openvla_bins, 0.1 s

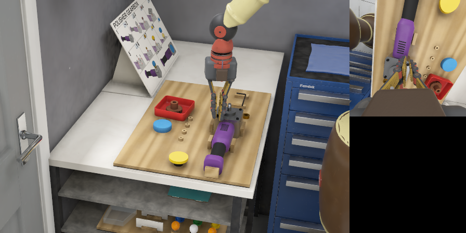R 134 -13 1813, -2 88 48, -100 0 -4, 7. Base. Camera 943, 2 -88 -48

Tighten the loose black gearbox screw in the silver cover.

127 128 128 127 166 149 0 128 128 128
